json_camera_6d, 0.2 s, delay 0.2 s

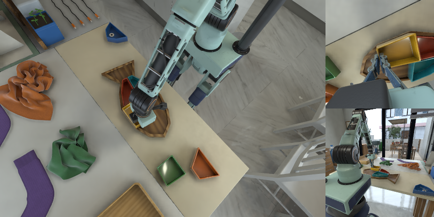R -95 67 740, -13 35 93, -53 -81 23, 4. Base. Camera 1576, 10 -38 -92
{"arm": {"position": [-0.095, 0.067, 0.740], "rotation": [-0.836, 0.465, -0.289, -0.533, -0.814, 0.232], "gripper": 0.004}, "base": [0.000, 0.000, 0.000]}

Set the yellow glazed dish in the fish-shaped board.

{"arm": {"position": [-0.094, 0.062, 0.744], "rotation": [-0.837, 0.465, -0.290, -0.532, -0.815, 0.228], "gripper": 0.000}, "base": [0.000, 0.000, 0.000]}
